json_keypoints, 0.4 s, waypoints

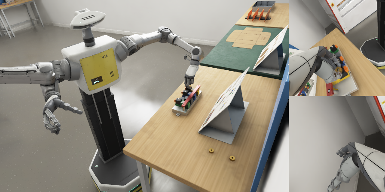R 529 -322 428, 85 42 -31, 48 -86 17, 104, tips 9 -10 133, 25 112 135, 7 113 135, -11 113 131. L 334 534 93, 0 0 -100, -39 92 0, 16, tips 16 -35 134, 26 -67 135, 7 -67 135, -11 -46 60. Base. Camera 1237 -405 935, -70 43 -57, 59 80 -11
{"right": {"points": [426.6, -372.7, 464.5, 499.3, -269.4, 416.9, 559.0, -375.6, 438.3], "thumb": [8.8, -10.0, 133.1], "index": [24.9, 112.2, 134.9], "middle": [6.5, 112.7, 135.3], "ring": [-11.4, 113.1, 131.3]}, "left": {"points": [333.8, 534.1, 212.8, 327.2, 550.8, 92.8, 341.1, 517.8, 92.8], "thumb": [16.0, -35.0, 134.0], "index": [26.2, -66.5, 135.2], "middle": [6.5, -67.3, 135.1], "ring": [-10.9, -46.3, 60.1]}, "base": [0.0, 0.0, 0.000]}

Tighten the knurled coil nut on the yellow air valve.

{"right": {"points": [426.4, -372.9, 464.3, 499.2, -269.6, 416.7, 558.9, -375.8, 438.3]}, "left": {"points": [334.0, 534.4, 213.5, 331.7, 544.2, 93.5, 337.4, 524.2, 93.6], "thumb": [19.5, -69.5, 118.5], "index": [22.8, -48.8, 128.2], "middle": [5.7, -50.3, 126.7], "ring": [-10.8, -45.7, 60.3]}, "base": [0.0, -0.1, 0.000]}
